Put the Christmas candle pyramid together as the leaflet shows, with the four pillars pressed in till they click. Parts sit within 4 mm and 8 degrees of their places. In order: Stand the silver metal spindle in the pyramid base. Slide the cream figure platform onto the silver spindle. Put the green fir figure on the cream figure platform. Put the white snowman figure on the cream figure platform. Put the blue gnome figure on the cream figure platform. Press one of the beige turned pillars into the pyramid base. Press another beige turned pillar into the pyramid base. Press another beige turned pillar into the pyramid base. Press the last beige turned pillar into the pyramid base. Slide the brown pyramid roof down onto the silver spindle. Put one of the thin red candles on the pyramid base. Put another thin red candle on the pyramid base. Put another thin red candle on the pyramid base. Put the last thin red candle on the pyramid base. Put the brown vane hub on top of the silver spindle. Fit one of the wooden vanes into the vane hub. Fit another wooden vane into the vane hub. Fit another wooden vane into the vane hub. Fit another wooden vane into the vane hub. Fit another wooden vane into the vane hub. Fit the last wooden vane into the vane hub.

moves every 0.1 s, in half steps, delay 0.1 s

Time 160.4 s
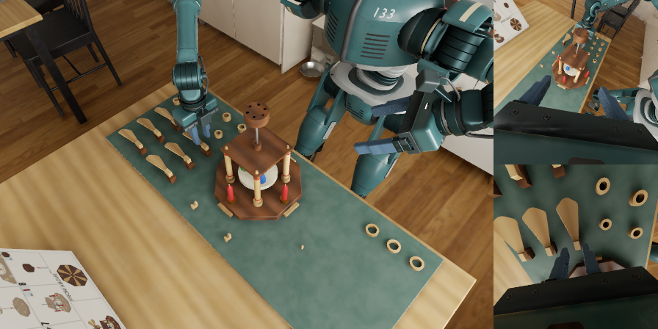C552 R457694423499600500572500569026e458615495 L546627366431562537548500588090e651621361

R503522501
R503536501
R501540502500498500500
R500530500
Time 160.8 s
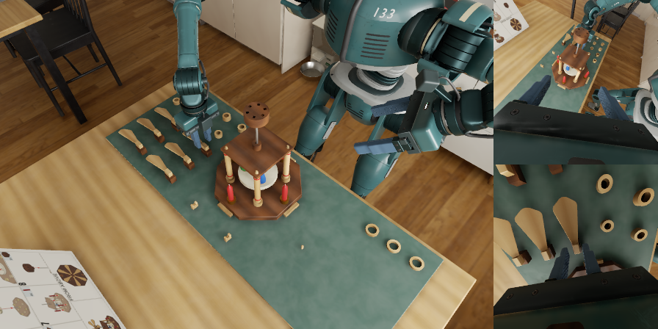C552 R457700423500600500572500569026e458618494 L546627366431562537548500588090e651621361

R500516500
R500506500
R500502500
hold
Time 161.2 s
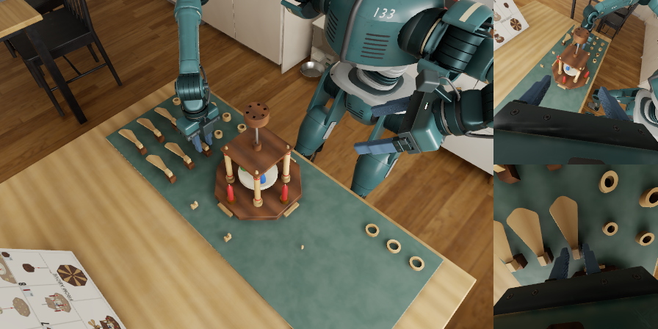C552 R457702423500600500572500570026e458619494 L546627366431562537548500588090e651621361

R500500500500500500474
hold
hold
hold
hold
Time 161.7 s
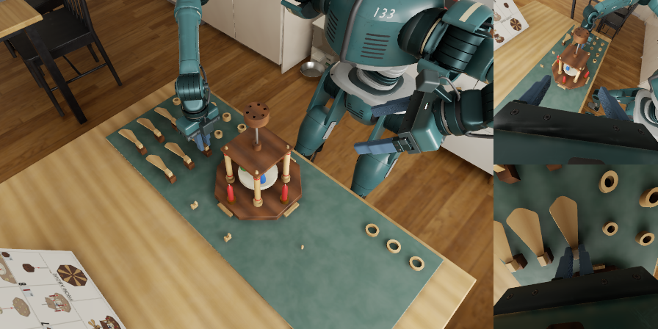C552 R458702423500600500572500570011e458619494 L546627366431562537548500588090e651621361

hold
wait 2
R499490498
R500478500
R500458500
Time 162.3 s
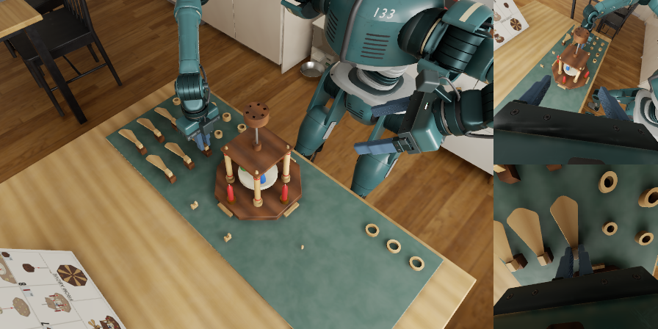C552 R458701423501600500572500570011e458619494 L545627366431562537548500588090e652621361

R500446500
R504430494
R511418490e508458506
R518406486e512452498
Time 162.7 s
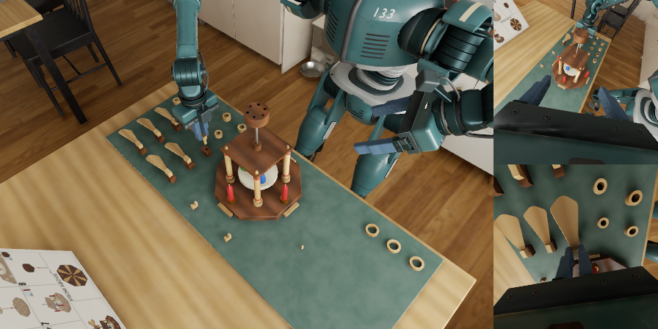C552 R458687422500600499572500569011e458612496 L545627366431562537548500588090e651621361

R522398484e515450495
R525398481e516454491
R527396479e518454486
R531398478e523454480
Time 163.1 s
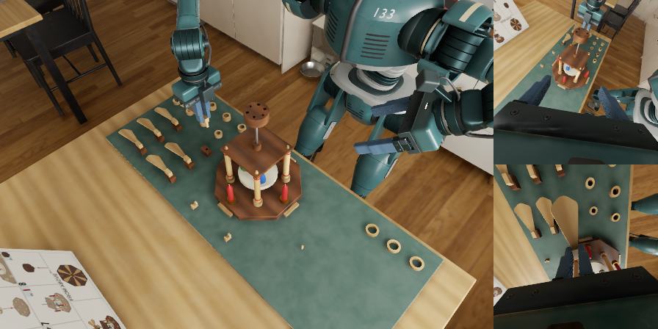C552 R463665418500600499572500569011e462602494 L545627366431562537548500588090e651621361

R532400477503500501500
R536400474
R539404473
R545406469
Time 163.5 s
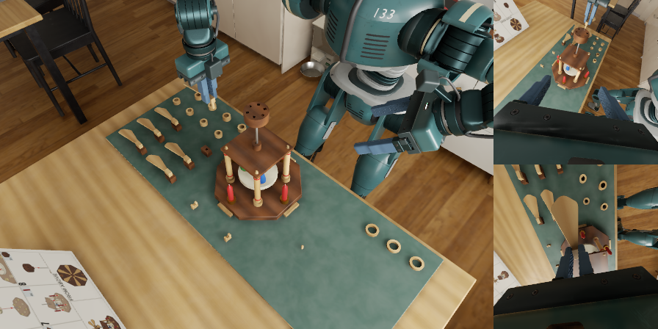C552 R469647413499600501572500569011e466595490 L546627366431562537548500588090e651622361

R550410465503498501500
R557424461
R562444457
R559474460
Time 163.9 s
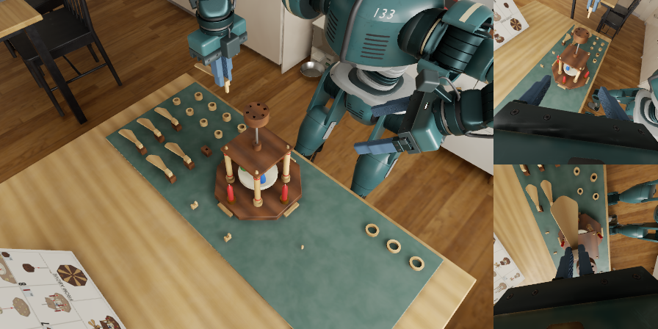C552 R482628405499600502572500570011e476586478 L546627366431562537548500588090e651622361

R554502466e529490466
R539520477500500500500
R525522486
R511516494
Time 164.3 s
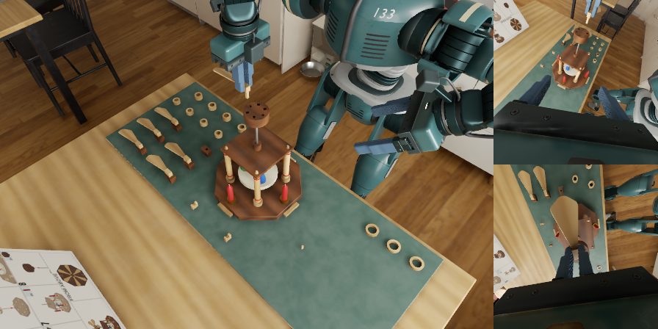C552 R490630400498600502572500570011e480585473 L546627366431562537548500588090e651621361

hold
hold
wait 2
R499502498501500502500
R499506496501498504500
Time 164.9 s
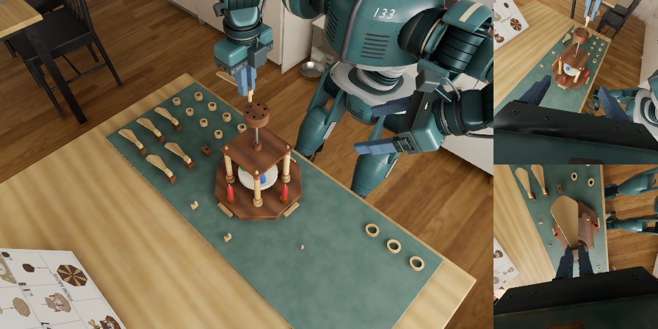C552 R491631399498600502572500570011e480586472 L546627366431562537548500588090e651621361

R499510496501498504500
R499512498
R500510500
R500508500
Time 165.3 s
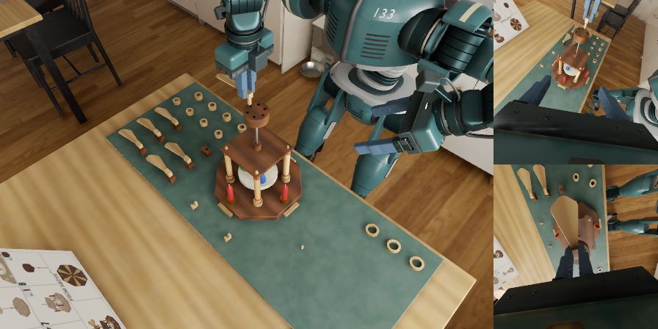C552 R491633399496600502571501570011e481586472 L546627366431562537548500588090e651621361

R500506500
R499506498
R500506500
R500506500
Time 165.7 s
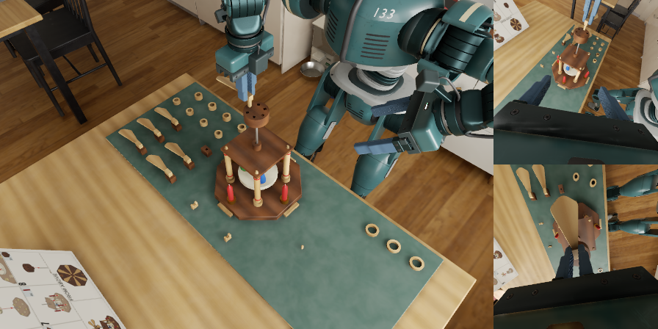C552 R491635399496600502571501570011e480587472 L546627366431562537548500588090e651621361

R500506500
R500508500
R498510501
R498512501
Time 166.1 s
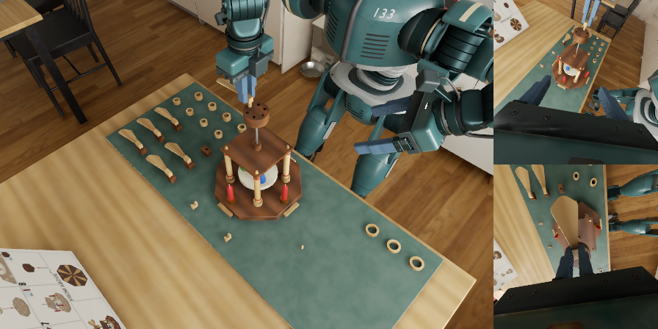C552 R491636398496600502571501570011e480587472 L546627366431562537548500588090e651621361

R498512501
R499512498
R499508498
hold
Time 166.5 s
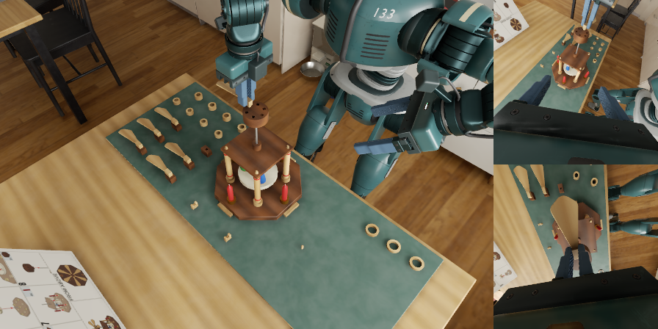C552 R491639398497600502571501570011e479589472 L546627366431562537548500588090e651621361

hold
hold
R500500500500500500510
R500500500500500500504
hold
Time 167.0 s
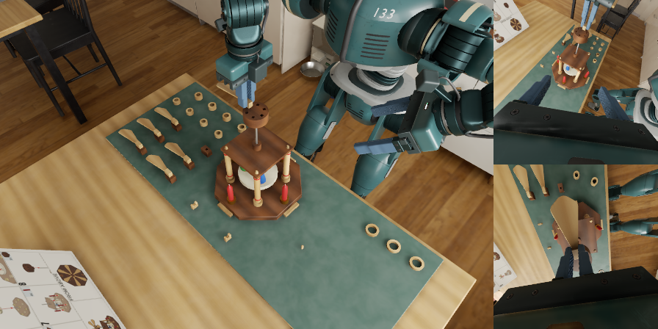C552 R491639398497600502571501570018e479589472 L546627366431562537548500588090e651621361

hold
hold
hold
R500492500
R500480500
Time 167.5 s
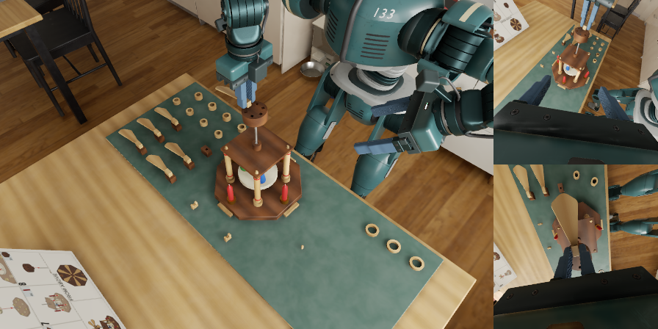C552 R490638398497600502571501570015e479588472 L546627366431562537548500588090e651621361

R500466500
R498458501
R485462499
R467474496499500498500
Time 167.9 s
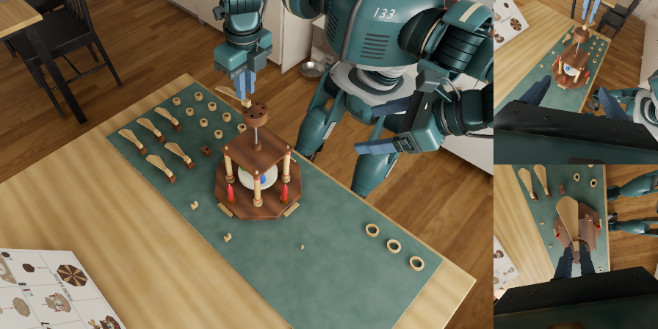C552 R489631398496600502571501570015e481586471 L546627366431562537548500588090e651621361

R438500491 L500500500
R417524489
R408550494499502498500
R414566500497502499511
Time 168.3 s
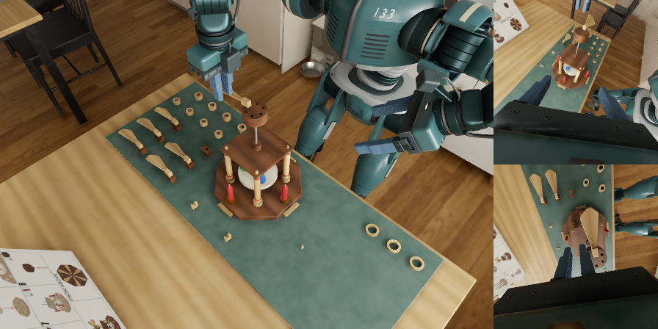C552 R474634397498600502571500570015e478591470 L546627366431562537548500588090e652622361

R423582508
R433588513498500501500e468538517
R442594516e469538521
R448596521497500499500e468540523
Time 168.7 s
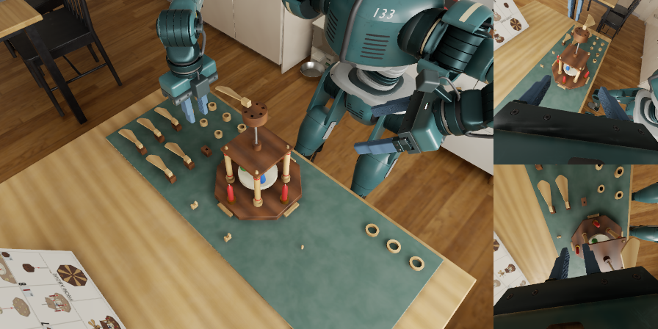C552 R460652399498600501572500570026e471600474 L546627366431562537548500588090e652622361

R455598525
R459600528
R463602529499502498500
R468600531
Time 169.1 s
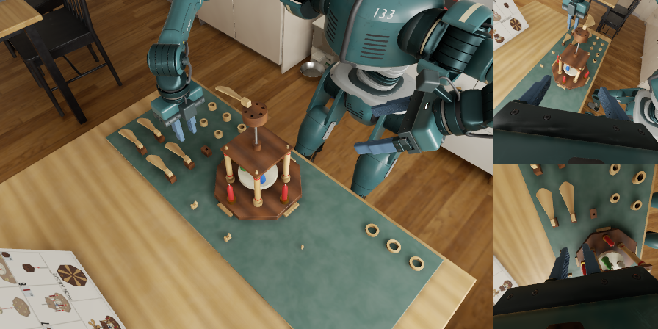C552 R452670404499600500571500570026e466607477 L546627366431562537548500588090e651622361

R472594532
R479584528498500501500
R486564521
R490546516
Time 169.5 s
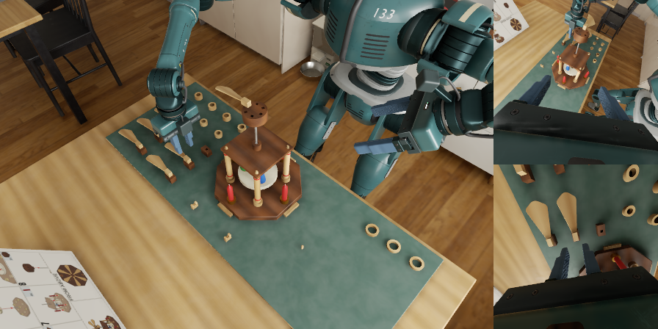C552 R446691411500600500572500570026e461618483 L546627366431562537548500588090e651622361

R494524508
hold
hold
hold
R500510500
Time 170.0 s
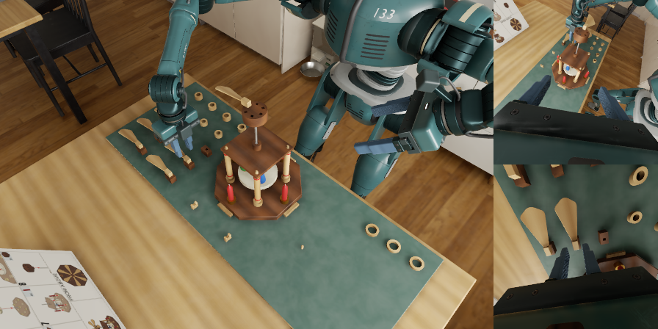C552 R446694412500600499572500570026e461619484 L546627366431562537548500588090e651622361

R499524498501500502500
R499536498
R500538500
R500530500
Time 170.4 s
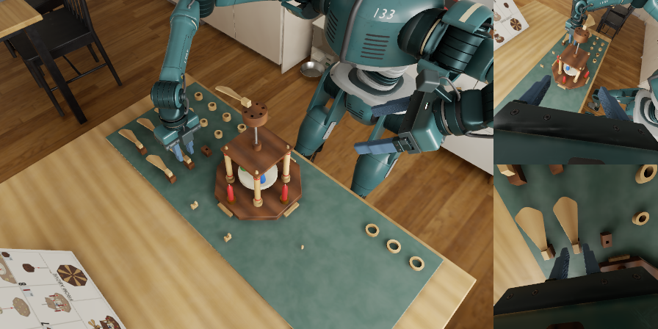C552 R446700411500600500572501570026e461622483 L546627366431562537548500588090e651622361

R500518500
R500508500
hold
R500500500
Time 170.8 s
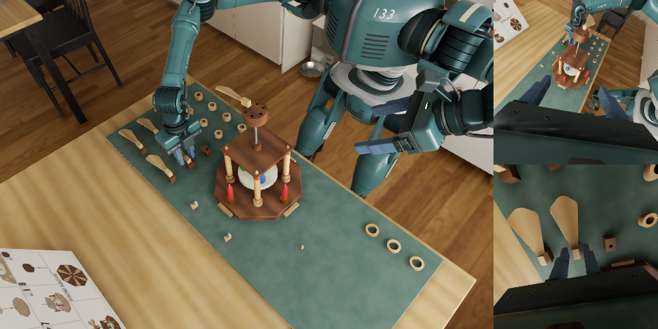C552 R446702412499600500572501570026e461624482 L546627366431562537548500588090e651622361

R500500500500500500474
hold
hold
hold
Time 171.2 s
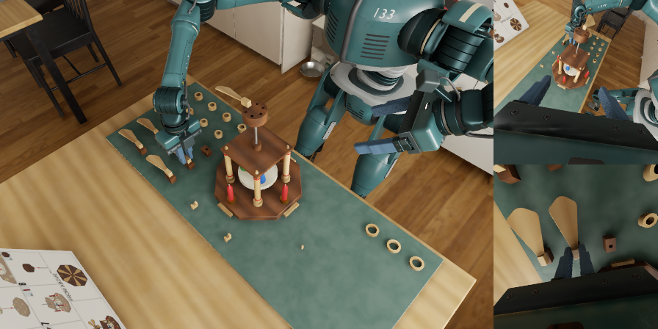C552 R446702412499600500572501570012e461624482 L546627366431562537548500588090e651622361

hold
hold
R500490500
R500478500e500484500
R499460498e503470501
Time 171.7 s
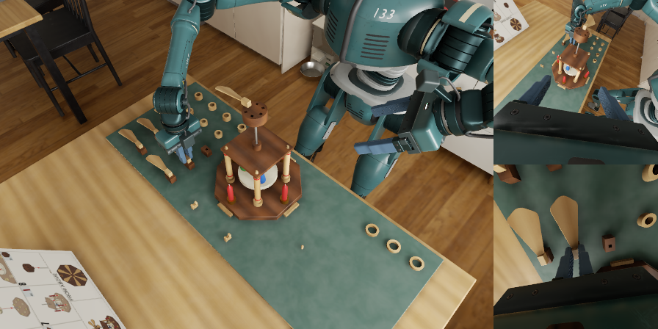C552 R446701412500600500572500570011e461622482 L545627366431562537548500588090e651622361

R500446500500504500500e502468506
R502434499501526502500
R505424503503548501500 L500500500
R508414504502562499500
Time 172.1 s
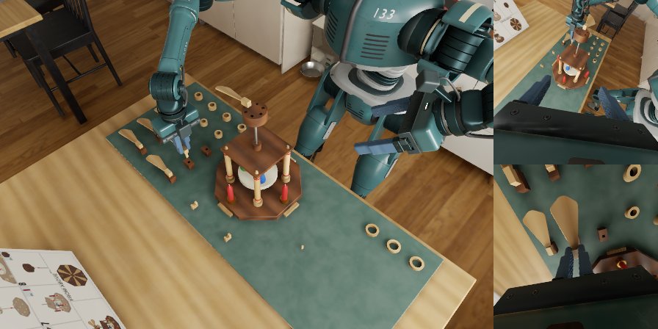C552 R446687412499600500583501556011e461615484 L546627366431562537548500588090e651622361

R508410506502568499500
R511408507502572499500
R511406507504572501500
R514408506504572499500
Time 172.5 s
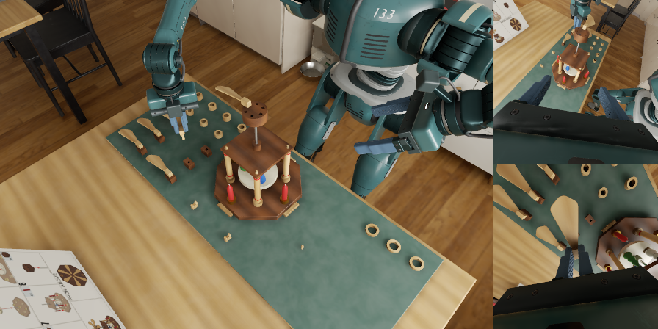C552 R448671413499600501599501515011e463607486 L546627366431562537548500588090e652622361

R516408503504572499500
R517410501502570499500e522448497
R521410500502570499500
R527410498504570499500
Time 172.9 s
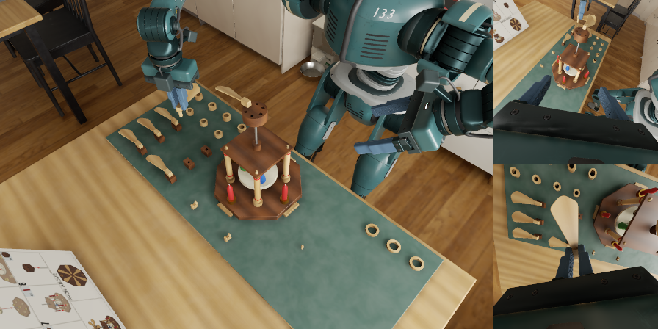C552 R451649413500600503591501458011e468594486 L546627366431562537548500588090e652621361

R530412495503570497500
R535414491501572497500
R541418489501572497500
R549424484501572497500
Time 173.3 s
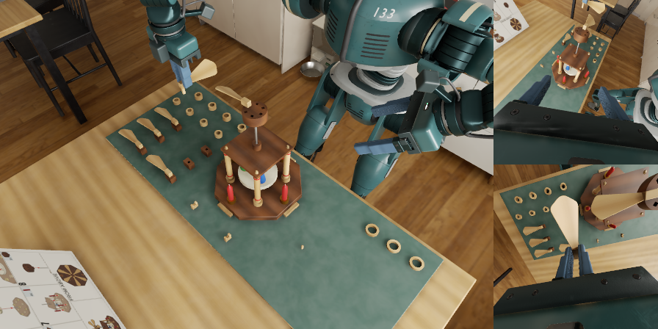C552 R459631412503600502559500419011e474586484 L546627366431562537548500588090e652621361

R558432477503570497500
R568446470503570497500
R576464463501572497500e546468473
R581486457501572497500
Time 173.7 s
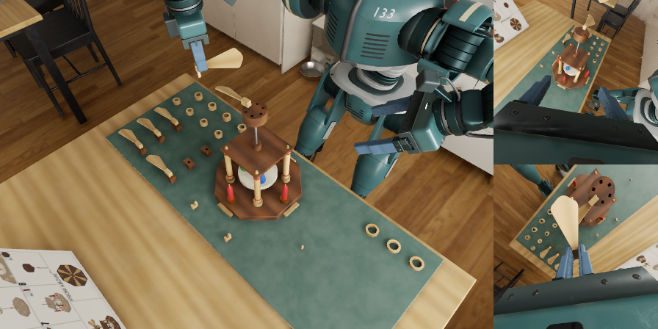C552 R472620406506600501511500401011e482579478 L546627366431562537548500588090e652621361

R580502455501572497500
R578520456499572498500
R574532455499570498500
R565536460499566498500
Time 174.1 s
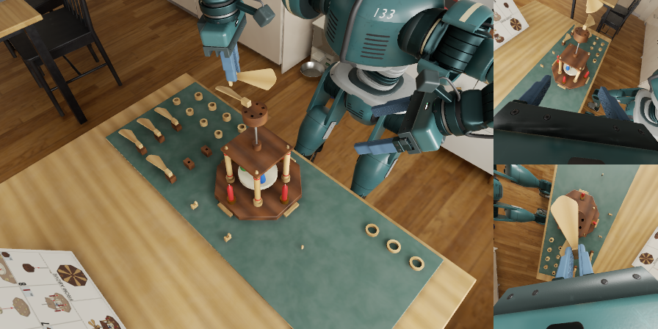C552 R488623396506600497461500408011e490576473 L546627366431562537548500588090e652622361

R557538463499562496500
R545536471499550498500
R535530478499538498500
R519516488499522498500
